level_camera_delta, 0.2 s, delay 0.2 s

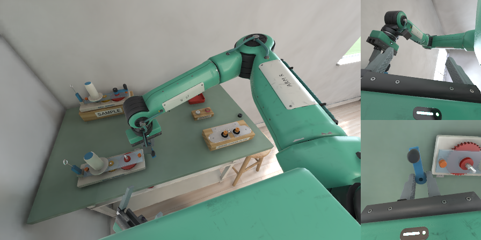R -131 483 297, -5 100 9, -87 0 -50, 23. L -107 450 83, 36 -70 61, 80 -11 -59, 110. Base. Head -17 48. Camera 547, 0 74 67, 100 0 0

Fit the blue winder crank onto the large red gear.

R453465470496411494477 L499500500 B500500500 E501500
